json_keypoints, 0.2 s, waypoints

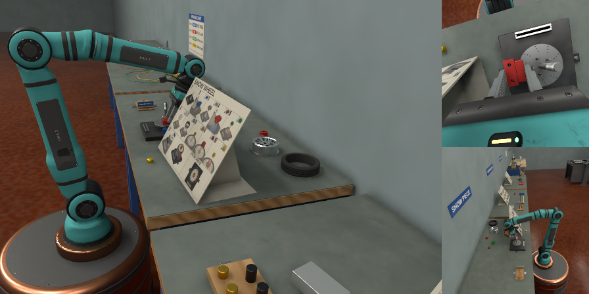R 378 160 80, -39 -14 -91, -34 94 0, 38. Base. Camera 583 -1157 535, 0 92 -40, 100 1 4
{"arm": {"points": [425.3, 176.6, 188.8, 388.0, 132.3, 79.7, 368.0, 186.9, 79.9]}, "base": [0.0, 0.0, 0.000]}

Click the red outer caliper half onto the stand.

{"arm": {"points": [424.9, 176.5, 178.7, 385.5, 137.5, 69.7, 369.4, 181.5, 69.8]}}
